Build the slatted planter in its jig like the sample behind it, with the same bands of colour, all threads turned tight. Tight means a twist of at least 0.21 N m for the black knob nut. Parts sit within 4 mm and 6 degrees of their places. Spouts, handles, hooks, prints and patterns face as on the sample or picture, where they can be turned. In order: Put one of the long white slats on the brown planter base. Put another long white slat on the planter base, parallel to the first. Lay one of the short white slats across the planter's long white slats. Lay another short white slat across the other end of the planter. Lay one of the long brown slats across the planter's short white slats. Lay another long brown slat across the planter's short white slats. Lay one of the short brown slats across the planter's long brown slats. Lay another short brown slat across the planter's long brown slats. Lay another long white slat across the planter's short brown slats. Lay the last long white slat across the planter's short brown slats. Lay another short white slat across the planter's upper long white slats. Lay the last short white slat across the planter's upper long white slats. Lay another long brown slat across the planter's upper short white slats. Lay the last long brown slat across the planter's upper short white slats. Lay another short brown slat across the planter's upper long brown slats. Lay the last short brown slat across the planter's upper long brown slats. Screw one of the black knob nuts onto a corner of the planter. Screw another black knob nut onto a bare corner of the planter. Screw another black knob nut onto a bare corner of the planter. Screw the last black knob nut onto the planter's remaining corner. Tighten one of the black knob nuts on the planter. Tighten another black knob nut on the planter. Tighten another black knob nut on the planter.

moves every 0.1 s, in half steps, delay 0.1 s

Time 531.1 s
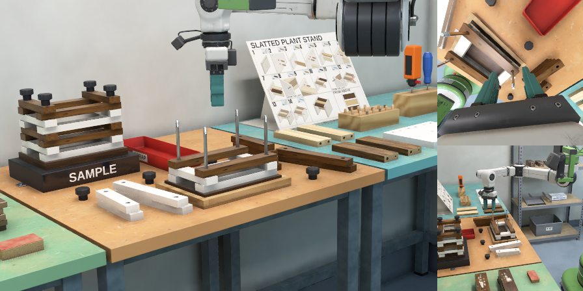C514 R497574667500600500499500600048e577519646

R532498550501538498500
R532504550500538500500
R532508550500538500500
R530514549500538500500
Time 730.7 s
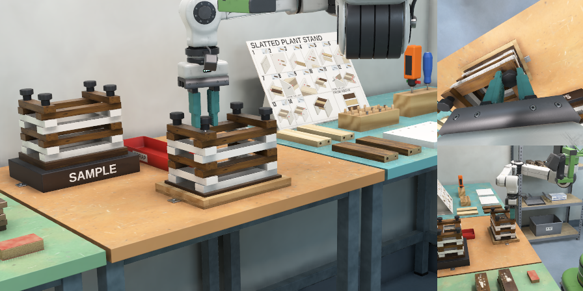C514 R490577620500600500404500471028e568512646

R500500500500612500500
R502500501500614500500
R502500501500614500500
R502500501500612500500e503494499
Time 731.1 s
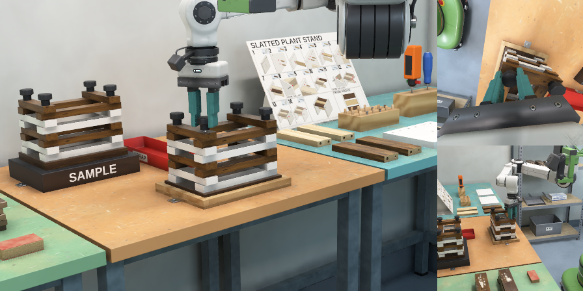C514 R490577620500600500413500549028e568509646

R502500501500612500500
R502500501500614500500
R502500501500614500500
R502500501500612500500
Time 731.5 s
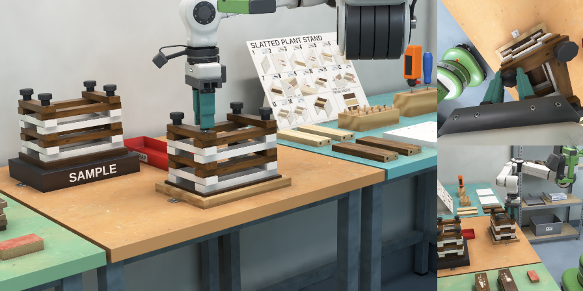C514 R490577620500600500475500597028e567507646

R502500501500612500500
R502500501500614500500
R502500501500614500500
R502500501500612500500
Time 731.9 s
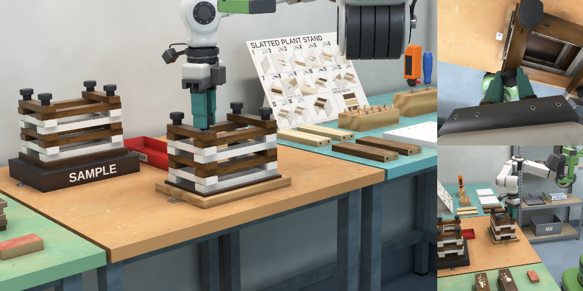C514 R490577620500600500553500585028e567504645

R500500500500612500500
R500500500500614500500
R500500500500614500500e497484497
R500500500500612500500
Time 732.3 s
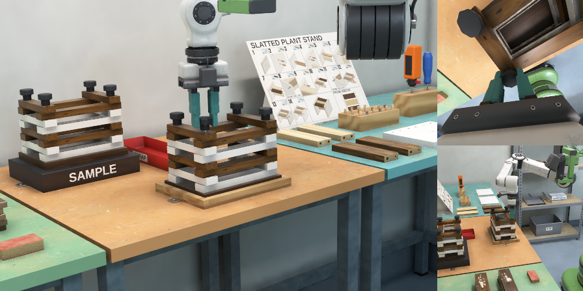C514 R490577620500600500598500521028e566500644

R500500500500612500500
R500500500500612500500
R500500500500614500500
R500498500500606500500
